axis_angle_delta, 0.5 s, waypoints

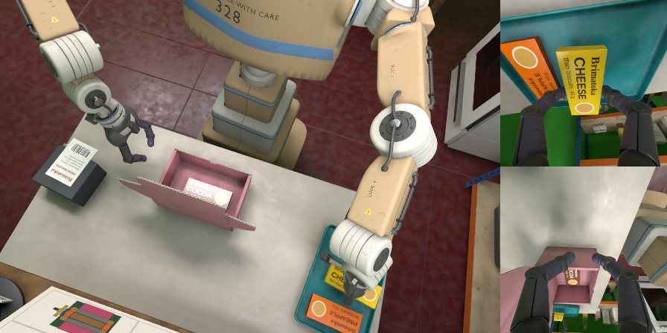R 435 -143 105, -2 25 -97, -100 -8 0, 26, tips 0 -21 146, 0 21 147. L 524 463 56, 3 28 -96, -100 9 0, 51, tips 0 34 146, 0 -33 146. Base. Camera 650 189 854, -35 -9 -93, -39 92 6

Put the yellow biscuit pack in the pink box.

right position: 0.0 0.0 0.0; gripper: 2.6; thumb: 0.0 0.0 0.0; index: 0.0 0.0 0.1
left position: -1.5 -2.4 7.1; rotation: -0.02 0.00 -1.00 20.7; gripper: 3.6; thumb: 0.0 -0.7 -0.1; index: 0.0 1.1 -0.2
base: 0.0 0.0 0.0
